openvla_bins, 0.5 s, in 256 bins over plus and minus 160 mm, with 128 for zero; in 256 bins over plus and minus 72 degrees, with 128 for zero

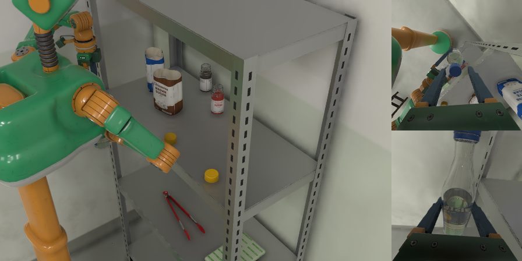R -345 -34 1521, -54 -22 82, 82 -35 45, 64. L -341 -146 1436, 1 80 61, 9 -60 79, 55. Camera 1908, -1 -80 -60

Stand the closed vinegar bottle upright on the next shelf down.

128 128 128 128 128 128 172 127 122 123 128 128 128 177
